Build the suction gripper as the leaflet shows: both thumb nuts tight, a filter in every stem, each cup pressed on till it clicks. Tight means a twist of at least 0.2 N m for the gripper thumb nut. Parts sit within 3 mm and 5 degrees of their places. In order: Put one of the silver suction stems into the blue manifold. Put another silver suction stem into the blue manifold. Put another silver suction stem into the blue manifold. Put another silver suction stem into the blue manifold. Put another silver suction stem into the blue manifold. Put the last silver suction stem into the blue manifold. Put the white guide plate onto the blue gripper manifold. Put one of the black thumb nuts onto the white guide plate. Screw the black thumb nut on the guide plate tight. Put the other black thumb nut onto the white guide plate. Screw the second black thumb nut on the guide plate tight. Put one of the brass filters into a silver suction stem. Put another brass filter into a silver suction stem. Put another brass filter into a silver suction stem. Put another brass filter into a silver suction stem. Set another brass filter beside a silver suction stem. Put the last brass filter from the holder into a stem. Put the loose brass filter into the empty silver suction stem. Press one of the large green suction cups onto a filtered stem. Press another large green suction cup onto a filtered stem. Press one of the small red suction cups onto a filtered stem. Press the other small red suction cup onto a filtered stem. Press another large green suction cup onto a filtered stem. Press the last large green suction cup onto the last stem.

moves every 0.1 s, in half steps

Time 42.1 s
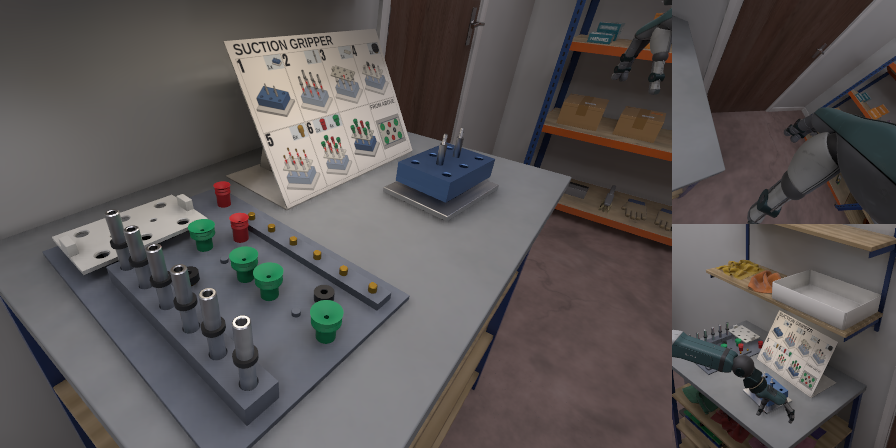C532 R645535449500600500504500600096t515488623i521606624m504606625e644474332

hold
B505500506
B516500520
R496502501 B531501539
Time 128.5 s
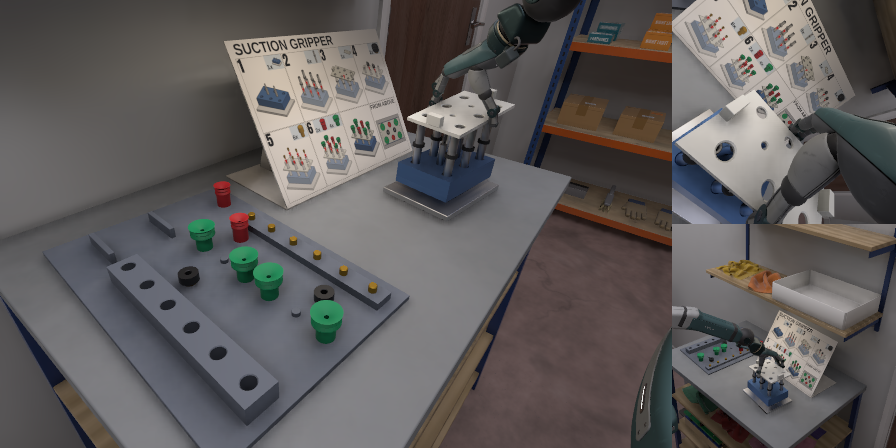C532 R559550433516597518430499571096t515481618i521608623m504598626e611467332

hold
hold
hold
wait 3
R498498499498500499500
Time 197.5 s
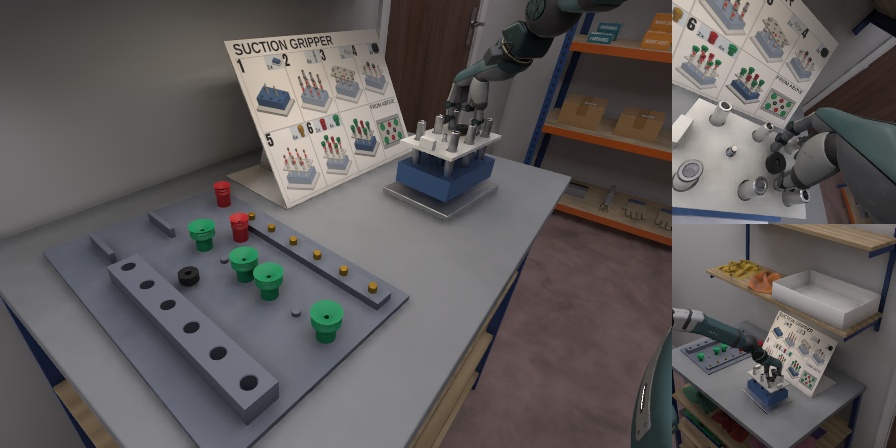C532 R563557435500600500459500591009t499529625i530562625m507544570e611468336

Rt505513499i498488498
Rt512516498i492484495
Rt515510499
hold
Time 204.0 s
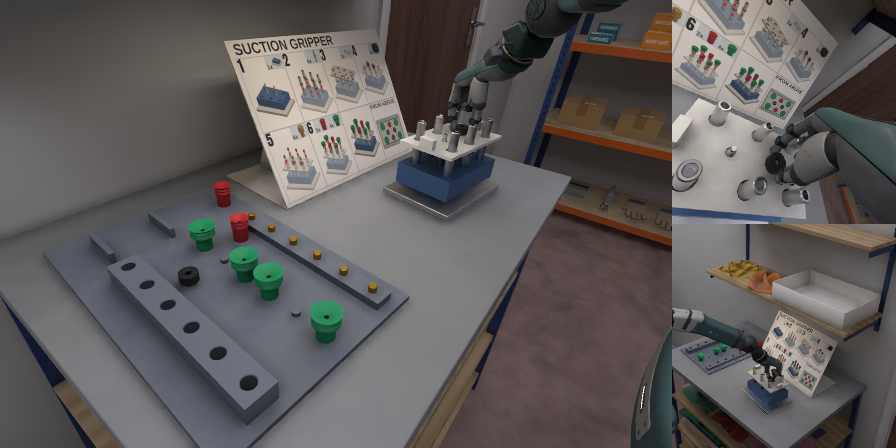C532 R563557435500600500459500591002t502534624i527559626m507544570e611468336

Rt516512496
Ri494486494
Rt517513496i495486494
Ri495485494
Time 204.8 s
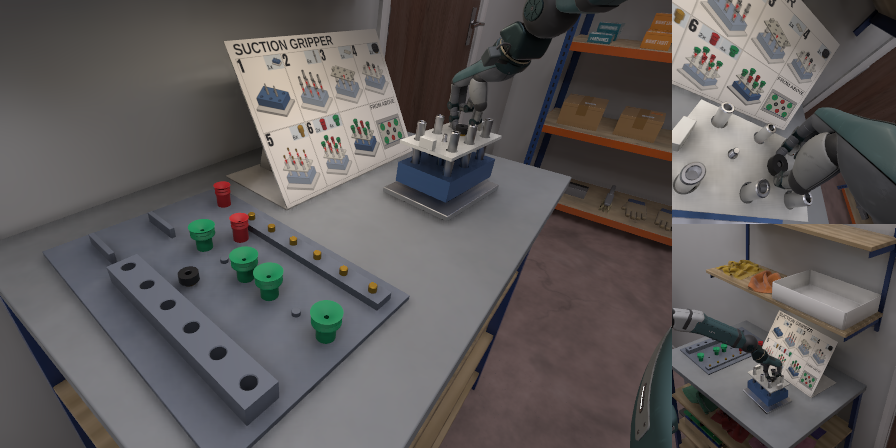C532 R562557435500600500459500591009t505529624i517562625m507544570e610468336

hold
hold
Rt502499500
Ri500501500
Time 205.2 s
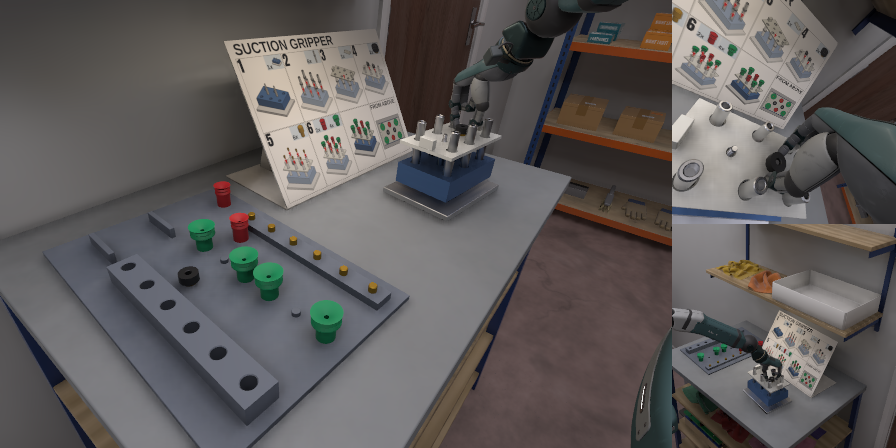C532 R563557435500600500459500591017t515524624i515567625m507544570e611468336

Rt499500500i500501500
Rt500501500m500500502
Ri500501500m499500502
Rm499500502
Rt501492500i500509500m499500502
Rm500500502
R500498500m500500502
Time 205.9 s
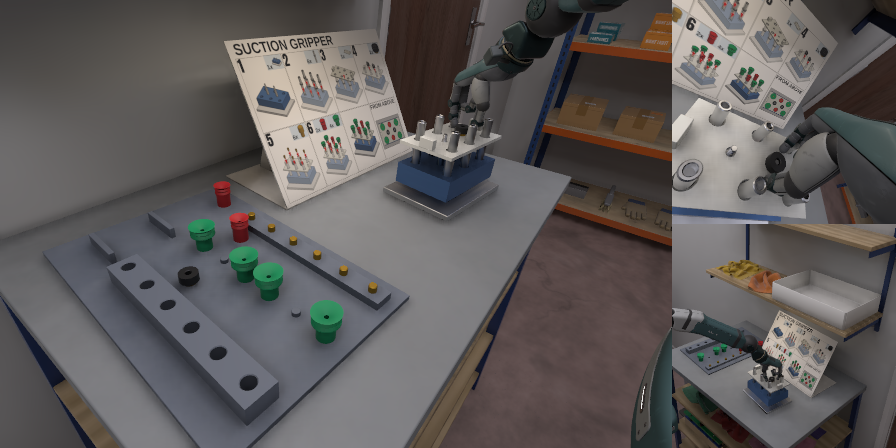C532 R563557435500600500460500591025t515519624i515575625m506544573e611468336

hold
hold
Rt500499500
R500498500
R500494500
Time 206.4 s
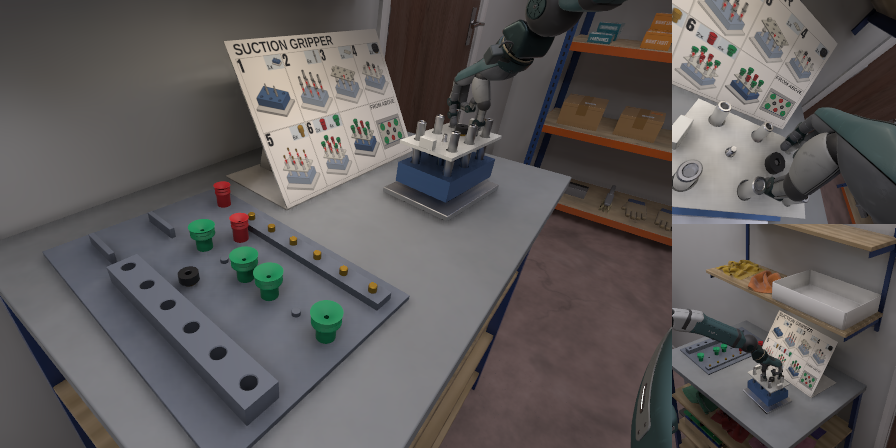C532 R563556435500600500459500591030t515516624i515577625m506544574e611468336

R500486500
R500476500
R498468499
R495464497500498500500
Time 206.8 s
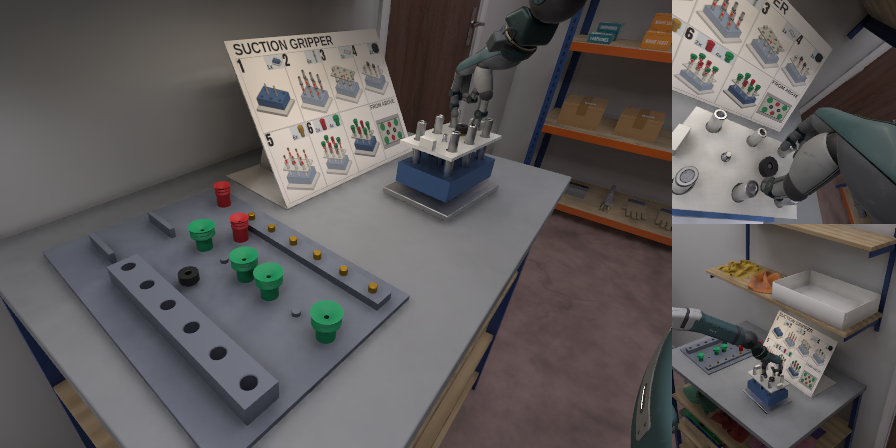C532 R563552435500600500459500591030t515516624i515577625m506544574e611468335

R484466488500496500500
R466476474500492500500
R446486461500486500500
R427494448500480500500
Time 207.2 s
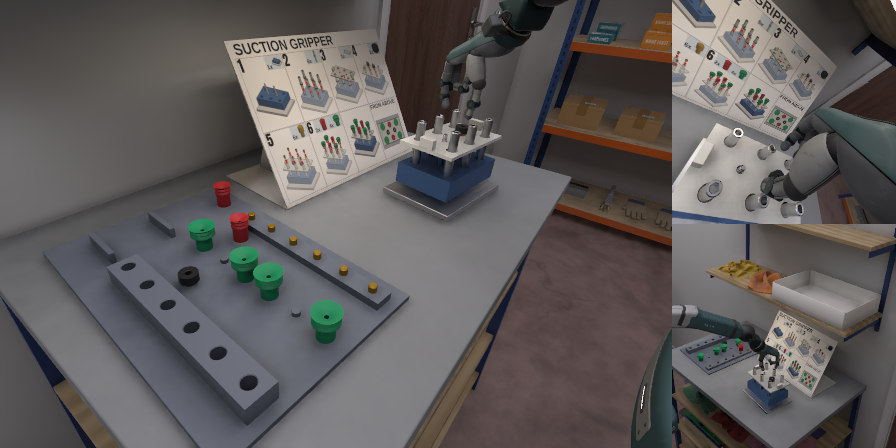C532 R555547429500600501453499588030t515516624i515577625m506544574e612467331

R416502438498478501500
R411508433498476501500
R410514432498476501500
R410518430500476500500
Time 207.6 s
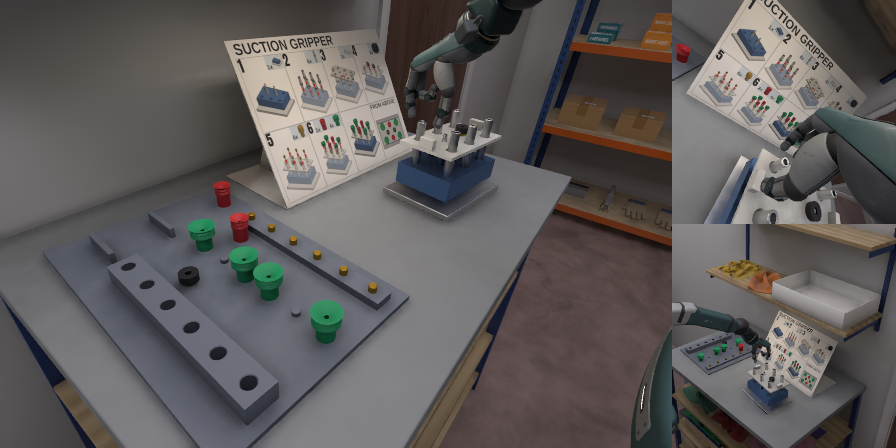C532 R538549416501600500439500579030t515516624i515577625m506544574e609467329

R409520428501476502500
R411522425499476502500
R411526425498478501500
R413528425498478501500
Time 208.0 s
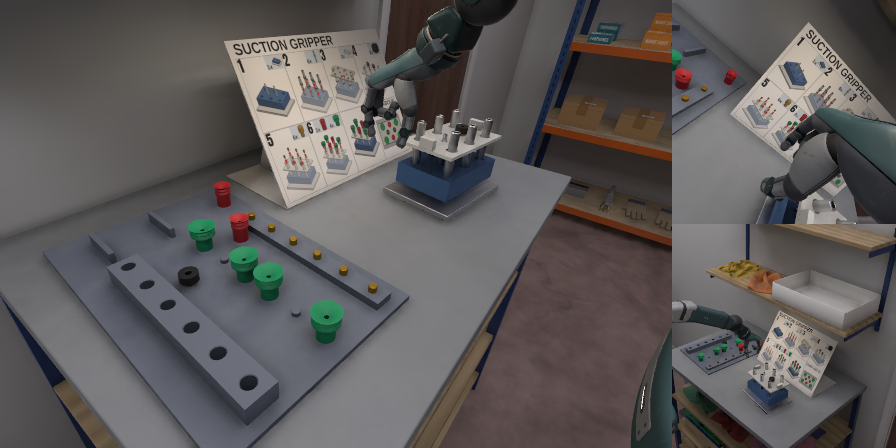C532 R520553402501600500426500568030t515516624i515577625m506544574e605467329

R413530427500478500500
R413528427501478502500
R413530425501478502500
R413528425500478500500
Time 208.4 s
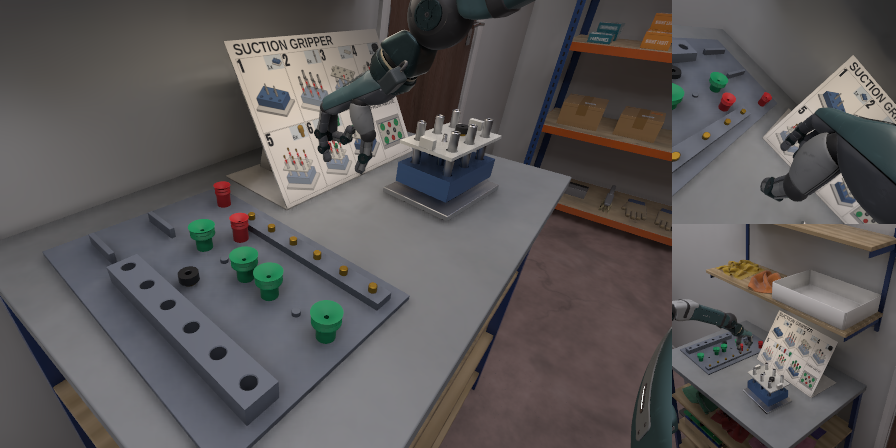C532 R503559388500600500416500555030t515516624i515577625m506544574e597469330

R413528427500478500500
R413526427499480502500
R413526425499482502500
R413524425498482501500
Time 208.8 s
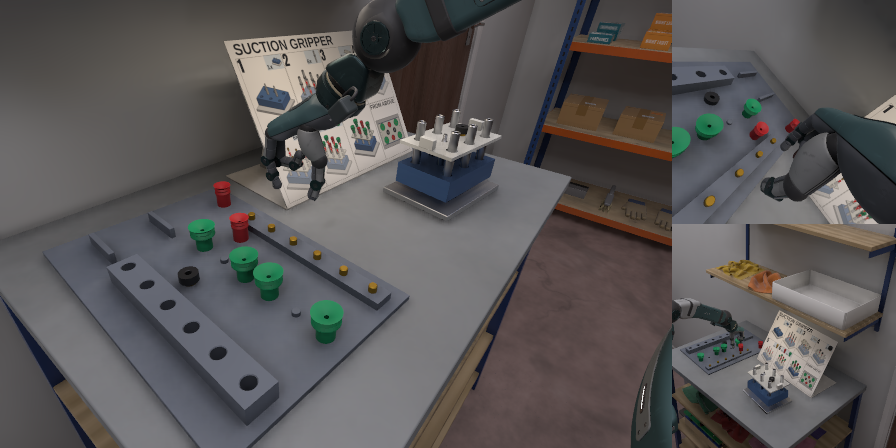C532 R486565373501600500409501542030t515516624i515577625m506544574e587473331

R413524427500480500500
R413524427501482502500
R415522426501484502500
R418522429501484502500
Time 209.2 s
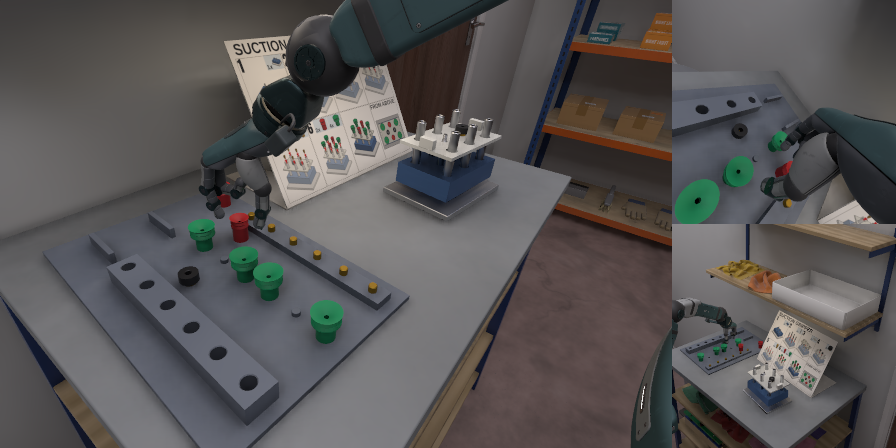C532 R471569361501600500405501532030t515516624i515577625m506544574e575479330

R426524435501486502500
R439524446501490502500
R455520458499492502500
R472518473
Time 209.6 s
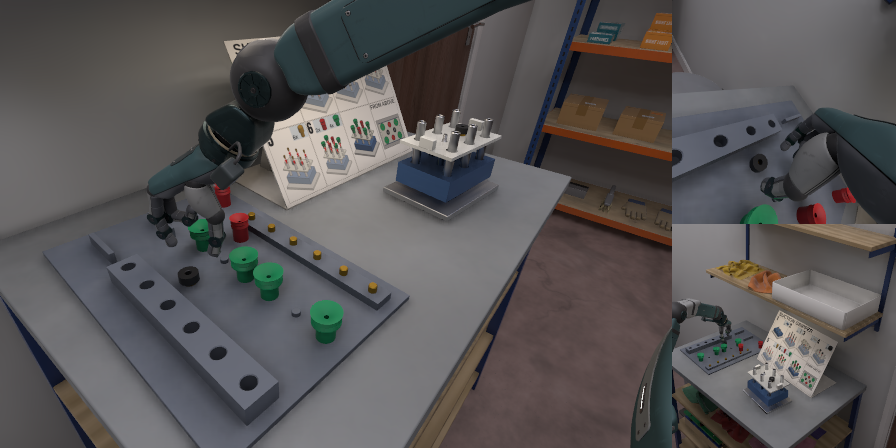C532 R457574349500600500403500523030t515516624i515577625m506544574e566486328

R486514485500498500500
R494508493500498500500
hold
hold
hold
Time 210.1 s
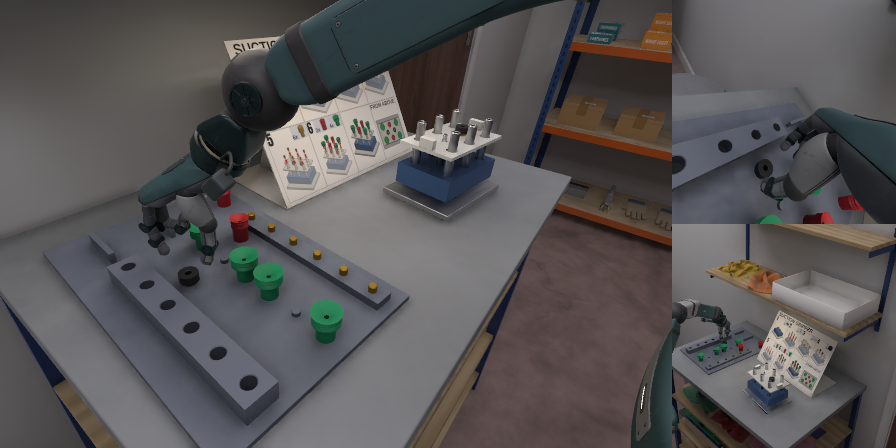C532 R456575348500600500403500522030t515516624i515577625m506544574e564487327

R500510500t500505500i500495500
R500522500
R500532500t500505500i500495500
R500536500t500504500i500495500
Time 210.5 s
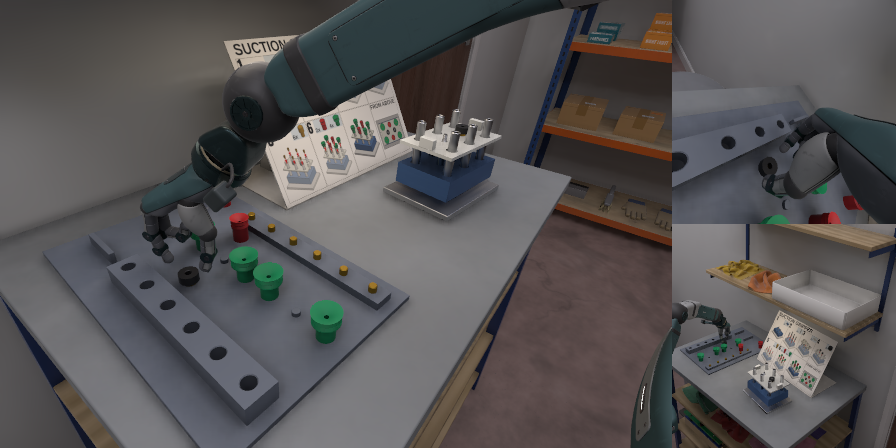C532 R456579348500600500403500522023t515520624i515573625m506544574e563489328

R502530499t500504500i500495500
R502522499t500504500i500495500
Rt500504500i500495500
Rt500504500i500495500
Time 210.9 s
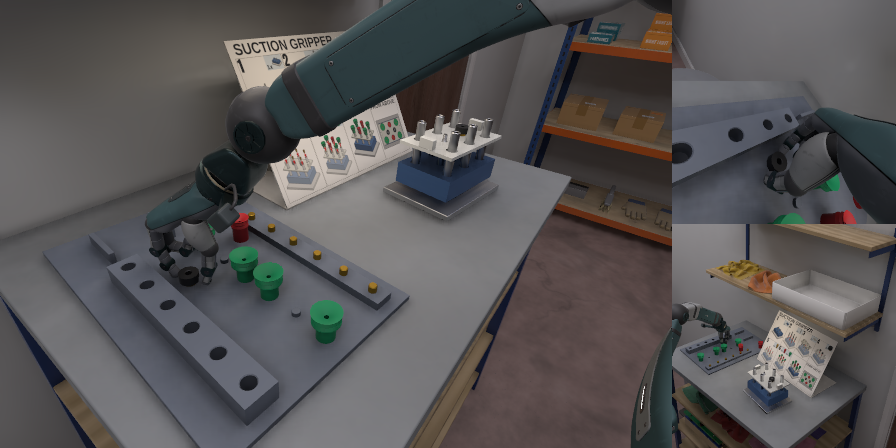C532 R456584348500600500403500522016t515525624i515568625m506544574e561490328

Rt500505500i500495500
Rt500505500i500495500
Rt500503499i500497499
Rt500506498i501493498m500500498
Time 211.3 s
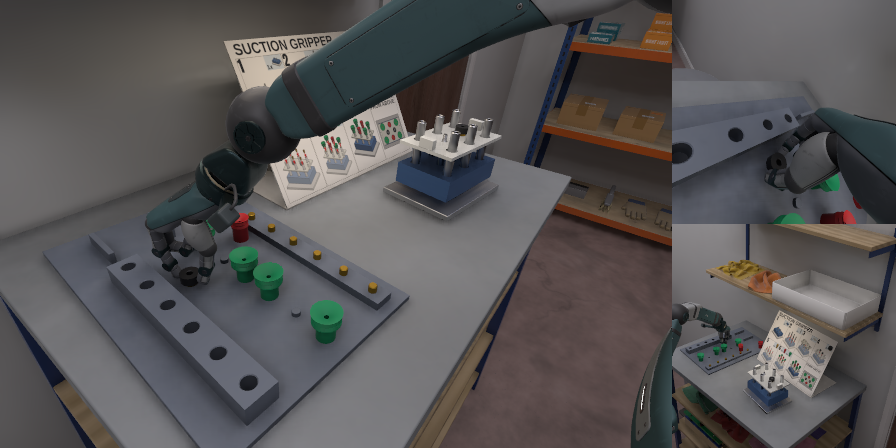C532 R456584348500600500403500522013t515527625i515565626m506544574e561490328

Rt501510497i502490497m500500497
hold
Rt501511497i501490497m500500497
R500494500m500500497
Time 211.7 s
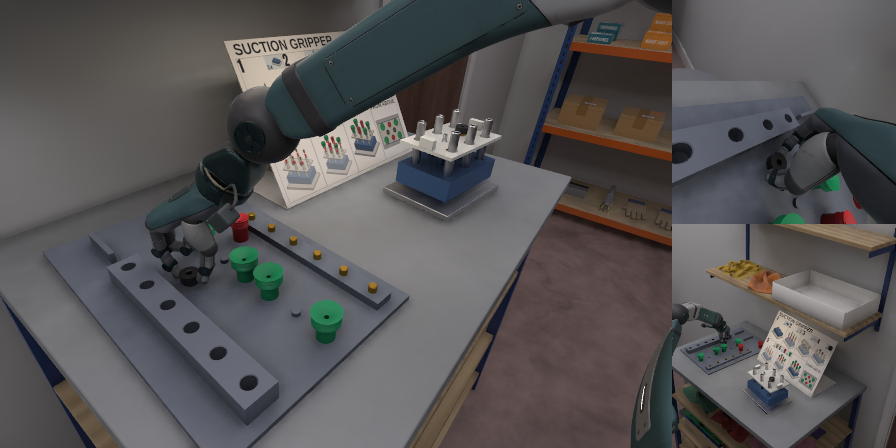C532 R456584348500600500403500522011t515528624i516564625m506544571e561490328

R501484502t501510498m500500497
R503470503m500500497
R511460509500502500500
R527454524500506500500m500500497
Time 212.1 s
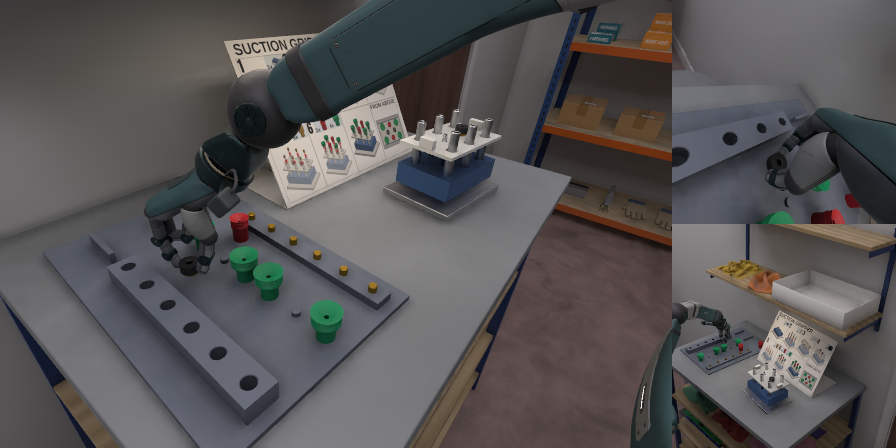C532 R457579349500600500403500523011t515528624i515564625m506544567e564488328

R546454539500508500500
R564456553500512500500m500500497
R577462560500514500500
R583468566500516500500
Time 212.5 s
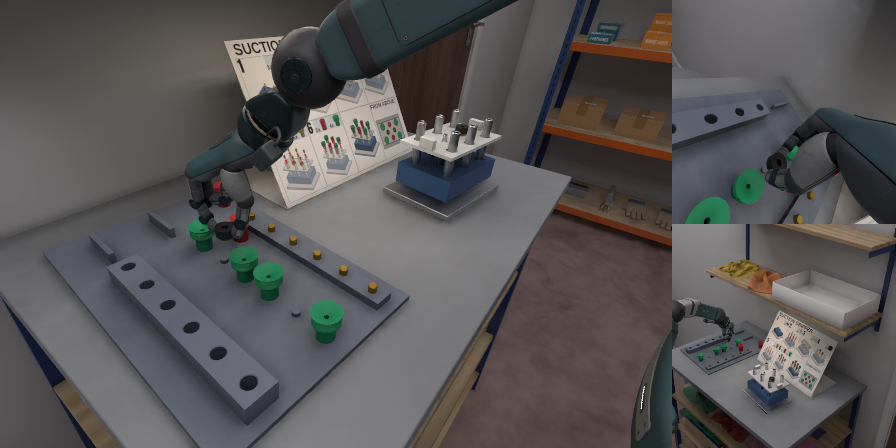C532 R469570358499600500405499530011t515528624i515564625m506544564e574480329

R583472568499516498500m500501499
R584474570499518498500
R586474570499518498500
R586474570499518498500
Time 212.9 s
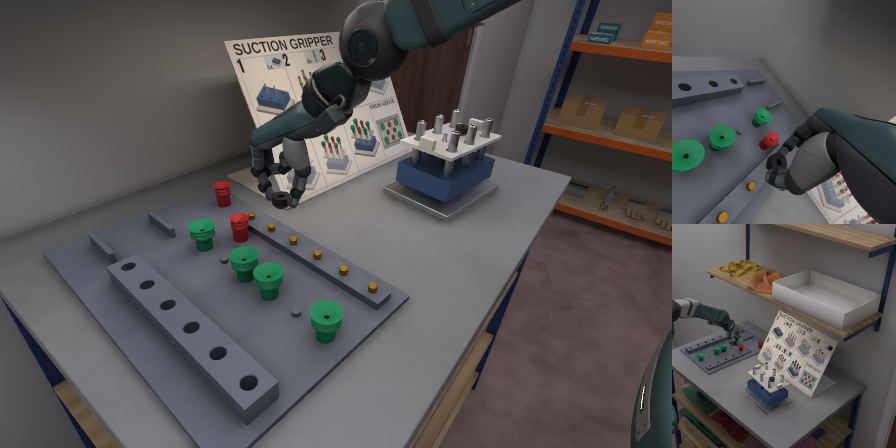C532 R486564371500600500409500542012t515528624i515564625m506545563e586473330

R586474570499518498500
R586472570500520500500
R588470569500520500500
R588470569499520498500
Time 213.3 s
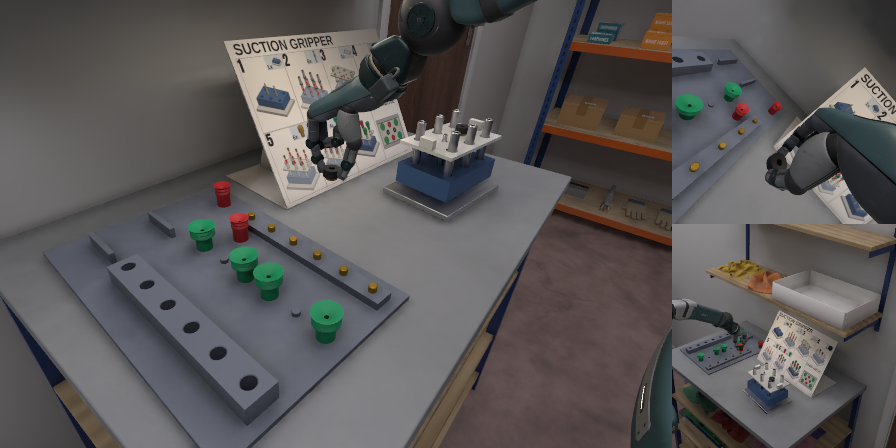C532 R503559384499600500416500554012t515528624i515564625m506545563e598469329

R588470569499522498500
R588470569500522500500
R590470570502522499500
R588474571499522498500
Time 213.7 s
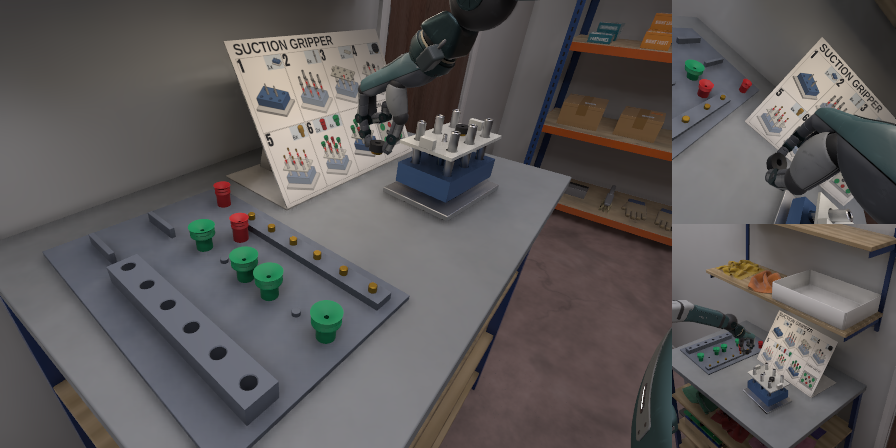C532 R521553397499600500426500567012t515528624i515564625m506545563e606467327

R587476573499524498500
R587478575499524498500
R589482575502524499500
R584488572502524499500
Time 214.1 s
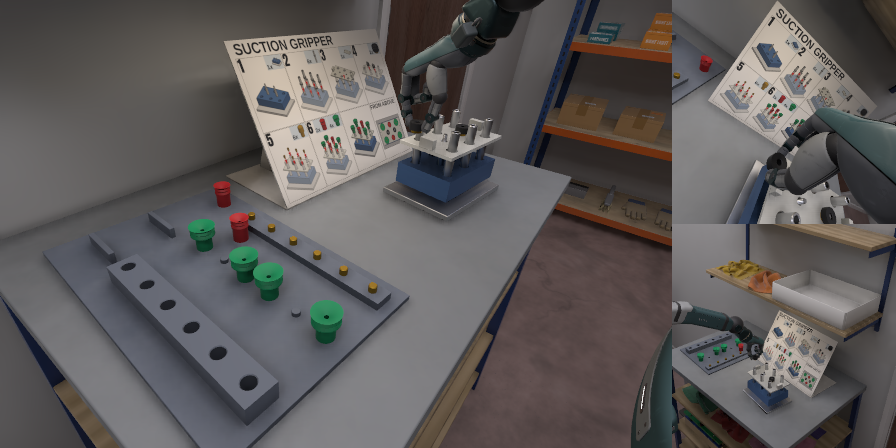C532 R536548410500600499436500577012t515528624i515564625m506545563e611466326

R577496568499522498500
R563504555499516498500
R549512542501512498500
R532516526502508499500
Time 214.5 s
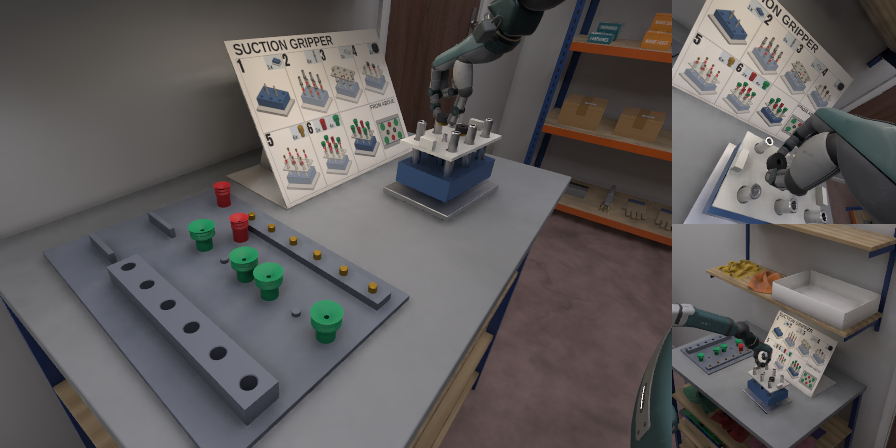C532 R550549422500600499448500585012t515528624i515564625m506545563e612466328

R517516516
R508510508
hold
hold
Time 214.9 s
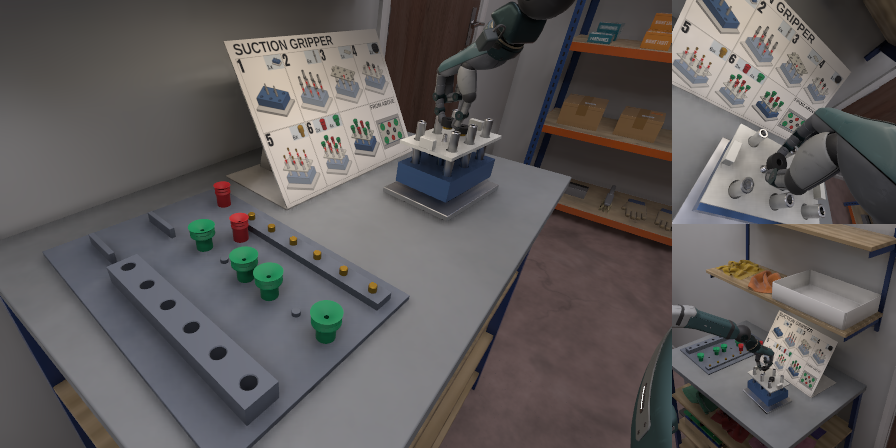C532 R552551424500600500450500586012t515528624i515564625m506545563e612467330

hold
R500506500t502513497i502488497
R500512500t503520494i503482494
R500518500t503521493i503481493
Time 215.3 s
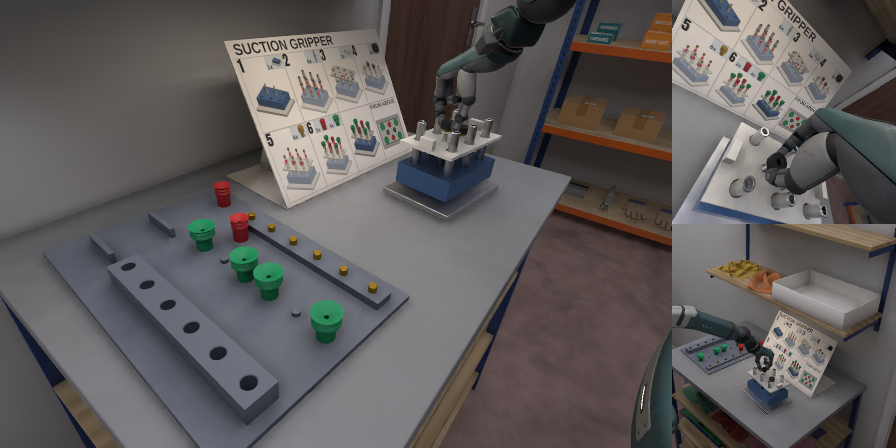C532 R552552424500600500450500586011t515528624i515564625m506545563e611467330

R500520500t503521493i503479492
R500518500
R500514500
R500508500
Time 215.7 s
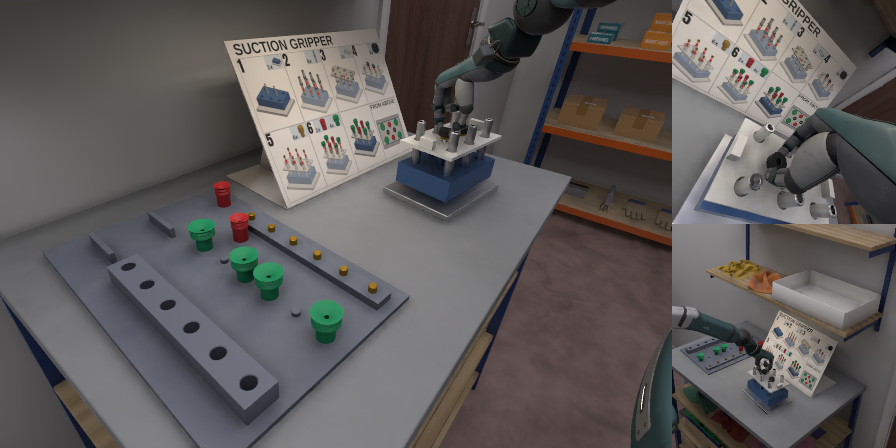C532 R552556424500600500450500586010t516529624i515563625m506545563e611467331

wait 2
Rt500508498i501492498m500500501
Rt500496500i500504500m500500502
Rt499495500i502505500m500500503
Rt493497500i506503500m500500503
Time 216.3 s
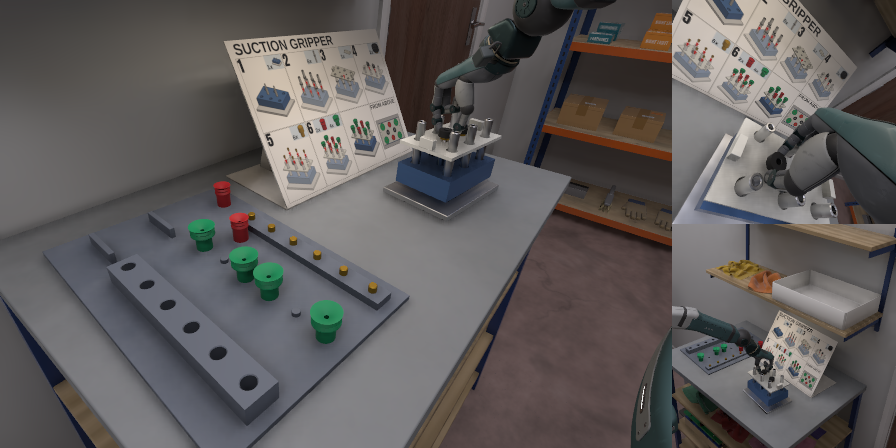C532 R552556424500600500450500586016t516525624i516567625m506545565e611467331

Rt488502500i512499500
Rt485506500i513494500m500500502
Rt490508500i510493500
Rt499510500i502490499m500500502
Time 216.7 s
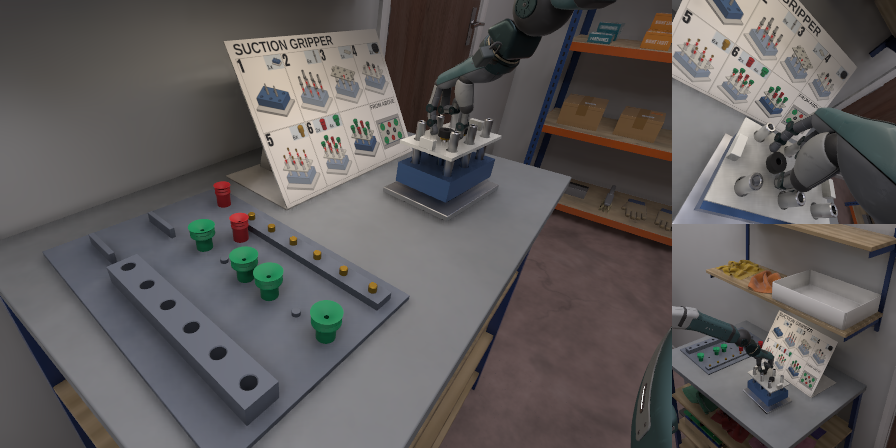C532 R552556424500600500450500586010t501529624i530563625m506545567e611467331

Rt508514498i495486496
Rt512516497i491484494
Rt514511498i493487495
Ri493487495m500500501
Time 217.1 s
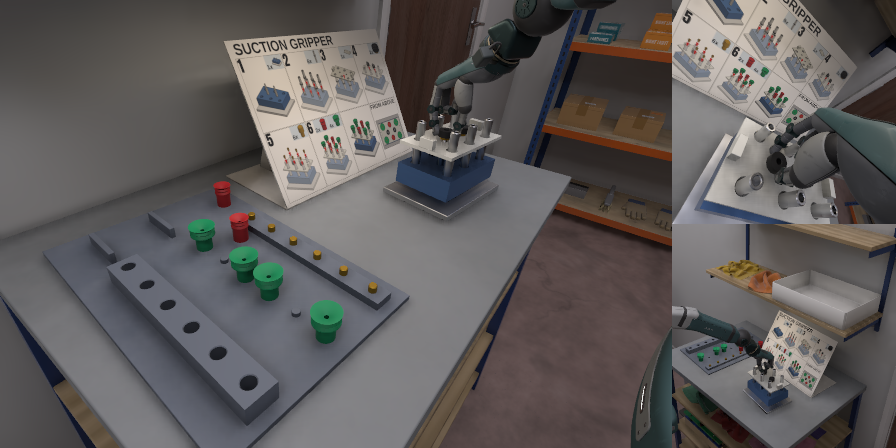C532 R552556424500600500450500586003t504534624i528559625m506545569e611467331

Rt514511498i494487495
Rt513512496i493487494
Rt514514496
Rt514515495i494486494
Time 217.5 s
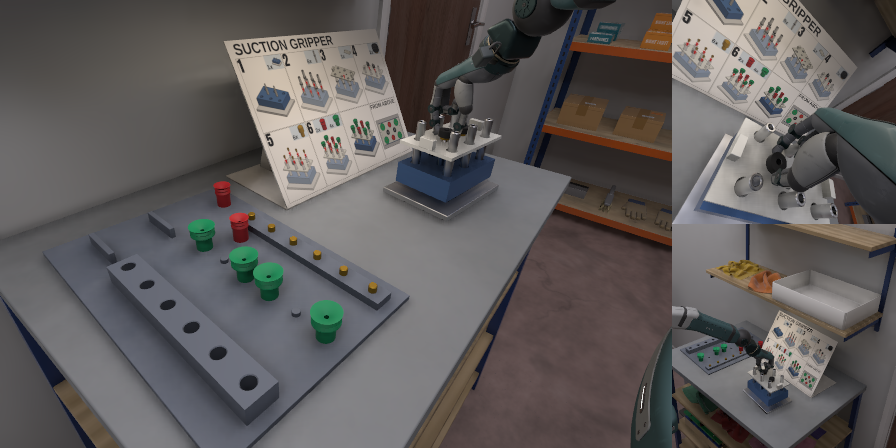C532 R552556424500600500450500586008t508530625i523561625m506545570e611467331

Ri495485494
Rt512518494i496484494
hold
Rt504500499i497501500
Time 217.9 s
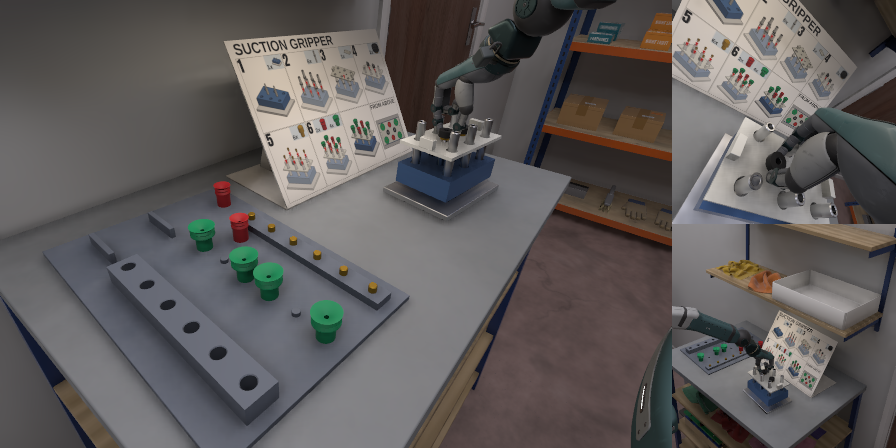C532 R553556424500600500450500586011t514528625i516563625m506545570e611467331

Rt503497499i499504499
Rt502496499i500504499
Rt497498500i504503500
Rt490501500i509499500
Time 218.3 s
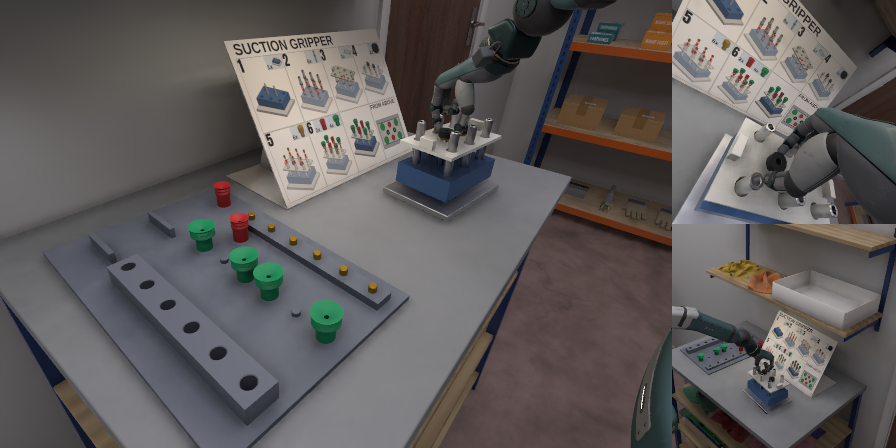C532 R552556424500600500450500586017t514524624i518568625m506545570e611467331

Rt485505500i513495500
Rt487507500i512493500
Rt495509500i505492500
Rt505513499i497488498
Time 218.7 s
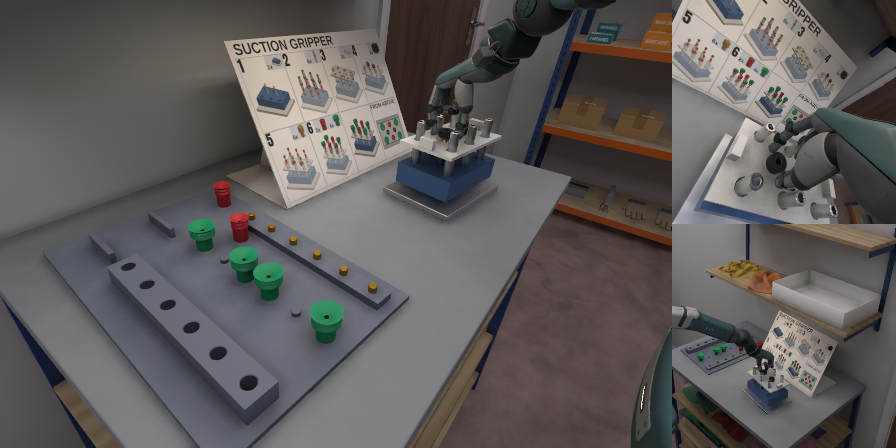C532 R552556424500600500450500586006t501532624i530560625m506545570e611467331

Rt512516498i493484495
Rt515511498i493486495
Ri493487495
Rt514511498
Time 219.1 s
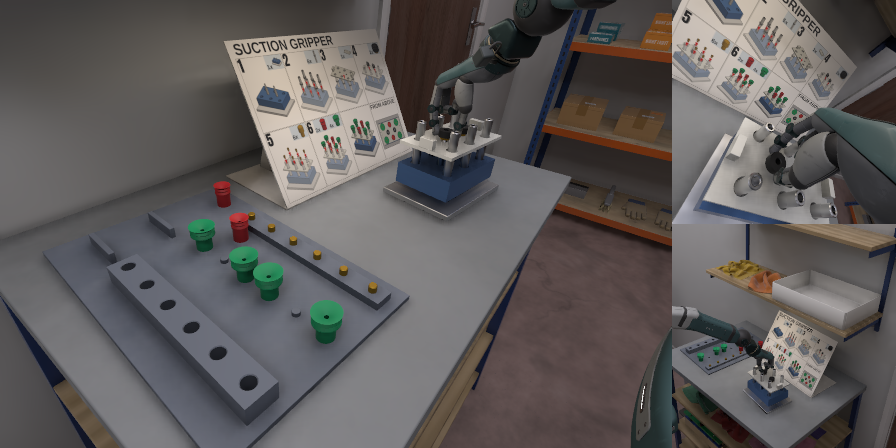C532 R552556424500600500450500586005t505532625i528559625m506545570e611467331

Rt513513497i493487494
Rt513514496i493486494
Rt514515495
Ri494485494
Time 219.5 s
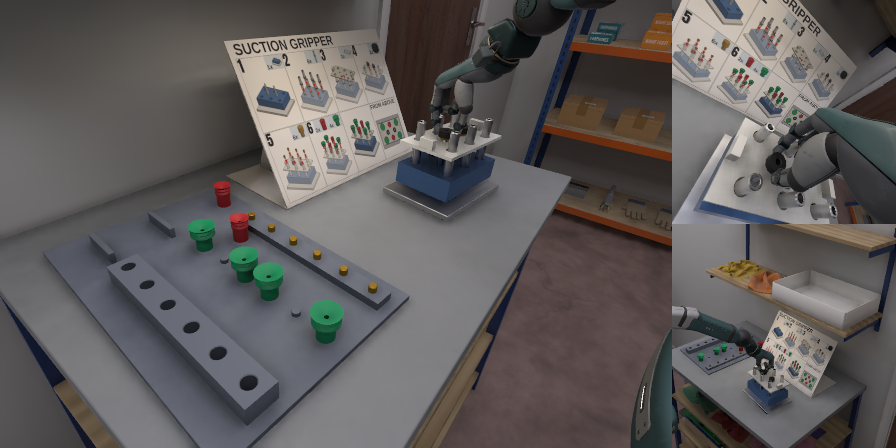C532 R552556424500600500450500586009t508530625i522562626m506545570e611467331

Rt513517494
hold
Rt504500499i497500499
Rt502498499i498503499
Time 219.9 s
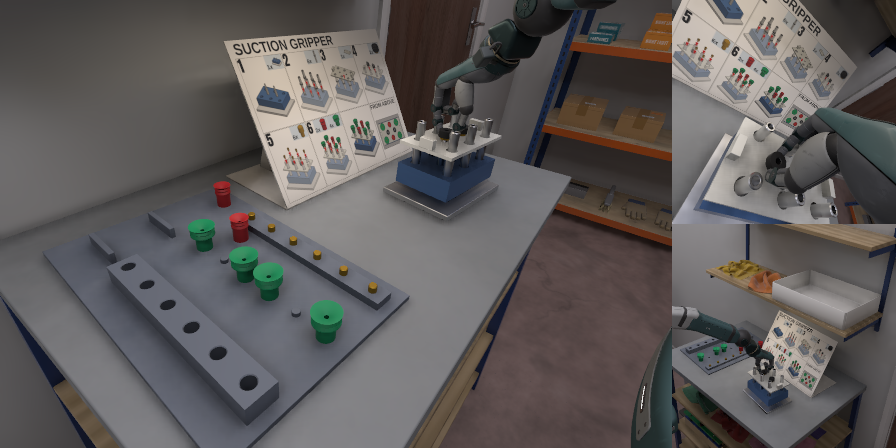C532 R552556424500600500450500586012t515527624i516564625m506545570e611467331

Rt501496500i499504500
R500500500t499497500i502503500
Rt493499500i508501500
Rt487503500i512497500
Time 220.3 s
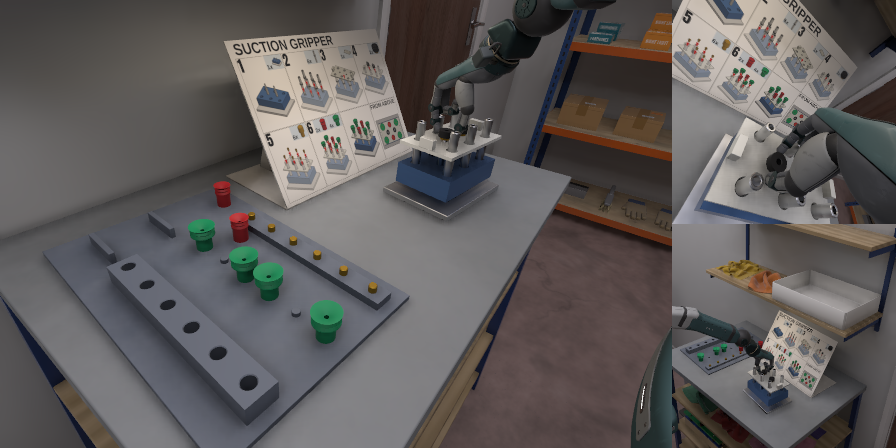C532 R552556424500600500450500586017t512525624i520567625m506545570e611467331

Rt485507500i513494500
Rt491508500i508492500
Rt501511499i500489498
Rt510515498i494485496
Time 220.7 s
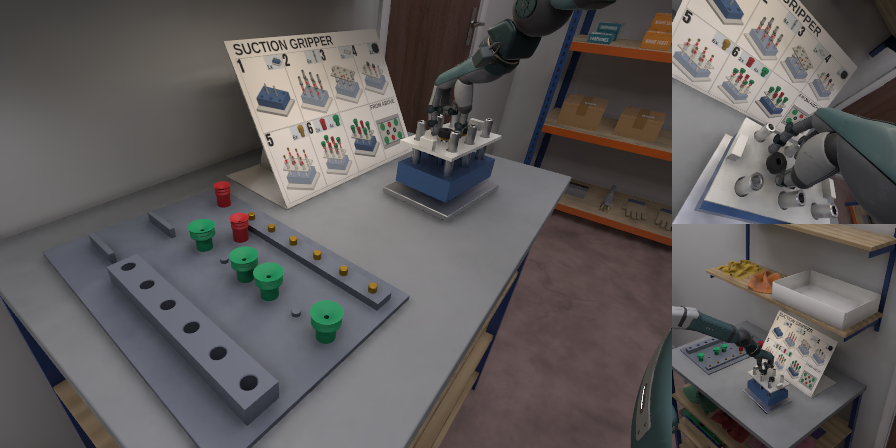C532 R552556424500600500450500586005t501533624i530559625m506545570e610467331

Rt512516497i492484494
Rt514510499i493488496
Rt514510498i493488495
Rt514511497
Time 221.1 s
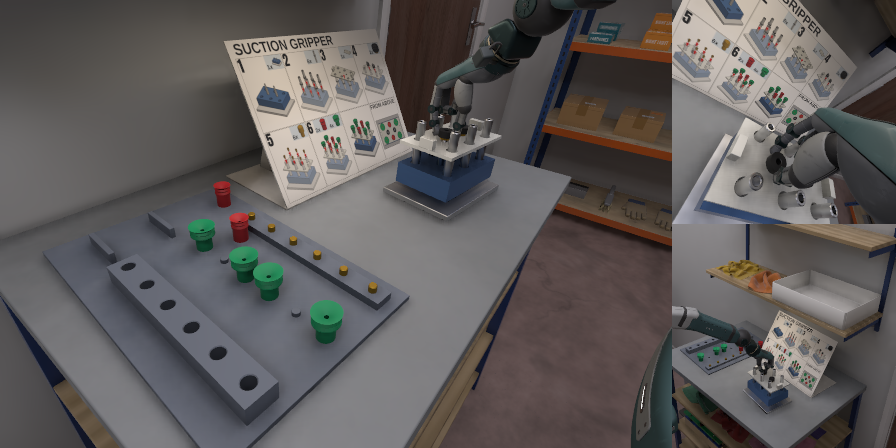C532 R552556424500600500450500586005t505533625i527559625m506545570e611467331

Rt513513496i494487494
Rt513514495i494486494
Rt513515495i494486494
Ri495485494
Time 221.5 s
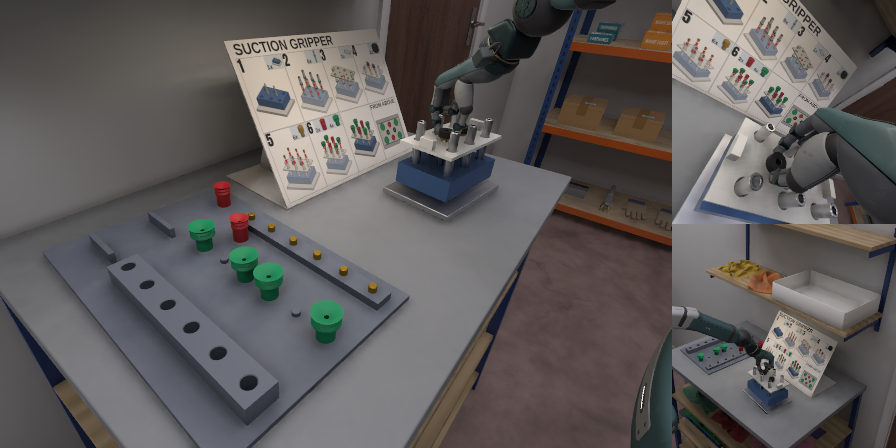C532 R552556424500600500450500586009t510529625i522562625m506545570e610467331

Rt511518494
Ri499484494
Rt502499499i497502499
Rt501496500i498505500
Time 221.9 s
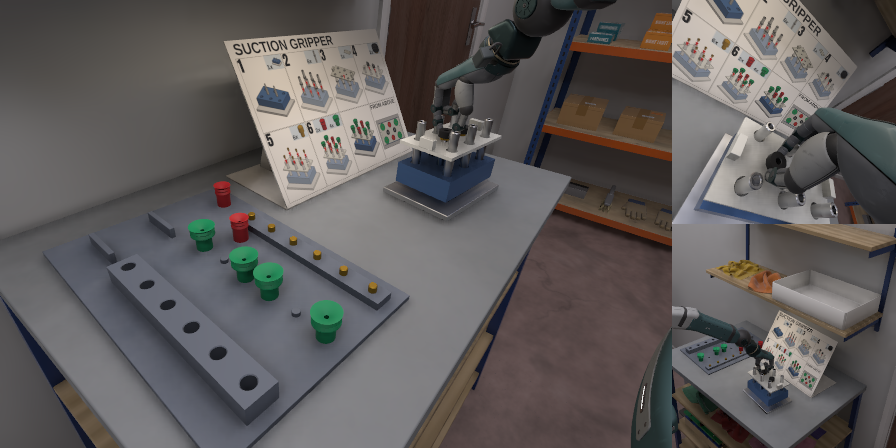C532 R552556424500600500450500586012t516527624i516564625m506545570e611467331

Rt500496500i500505500
Rt495498500i505503500
Rt489501500i511499500
Rt486505500i514495500
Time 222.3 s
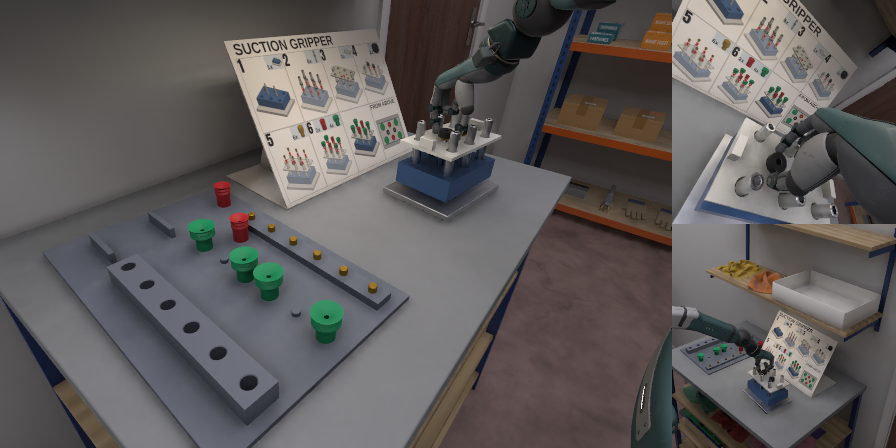C532 R552556424500600500450500586016t509525625i523567625m506545570e611467331

Rt489507500i511493500
Rt497510499i504491499
Rt506514499i496487497
Rt511516497i491484495
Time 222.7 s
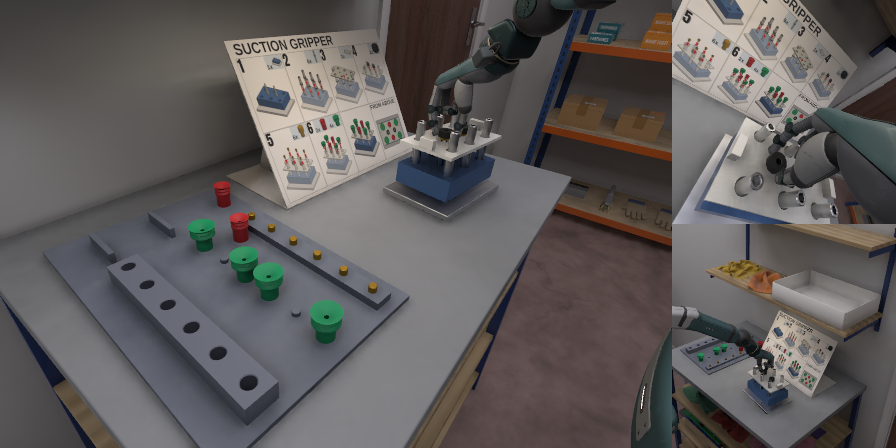C532 R552556424500600500450500586002t503534624i529558625m506545570e611467331

Rt514511499
Rt513510498i493488495
Rt514511497
Ri495487494
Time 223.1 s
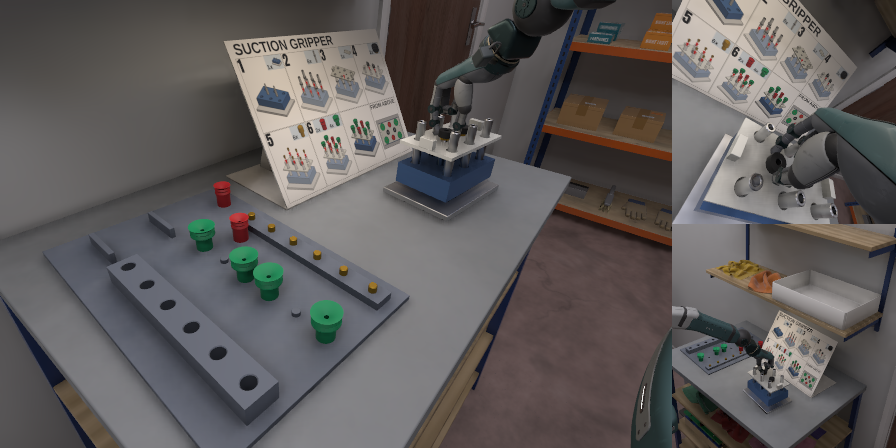C532 R552556424500600500450500586006t506531625i526560625m506545570e611467331

Rt513514495i495487494
Rt513515495i494486494
hold
Rt512517494i496484494
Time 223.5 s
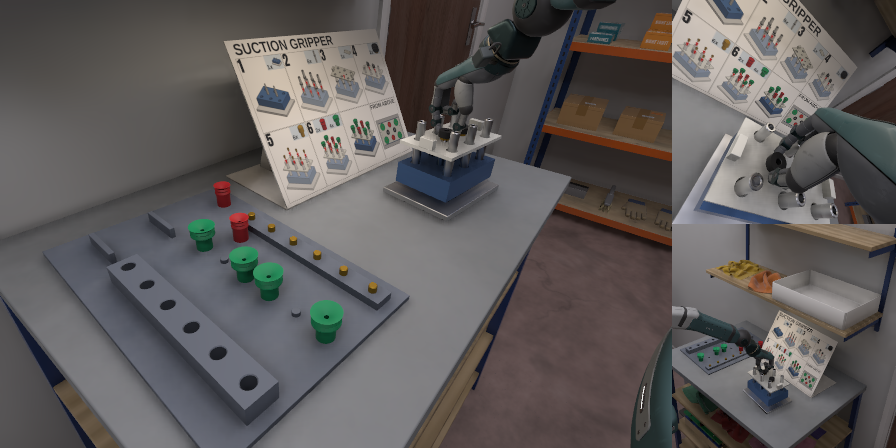C532 R552556424500600500450500586010t512529625i520562625m506545570e610467331

Ri498484494
Rt503500500i496501500
Rt502497500i498504500
Rt501496500i499505500
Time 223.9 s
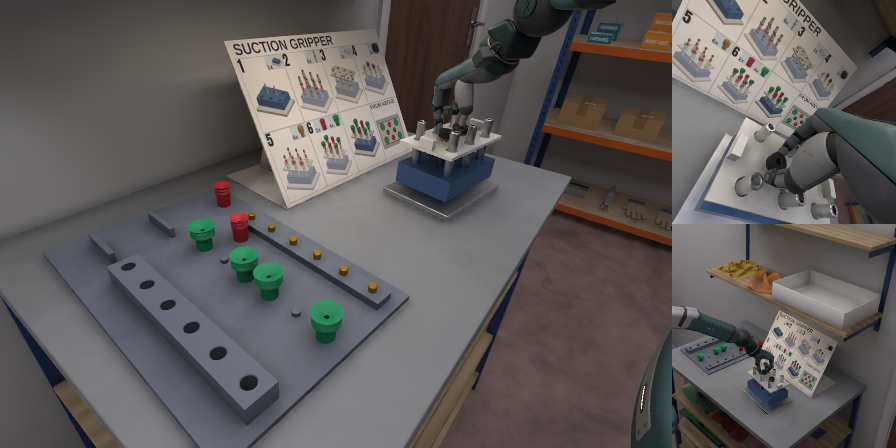C532 R552556424500600500450500586014t516526625i515565625m506545570e611467331

Rt497498499i503503499
Rt491500500i509500500
Rt486504500i513496500
Rt486507500i513494500
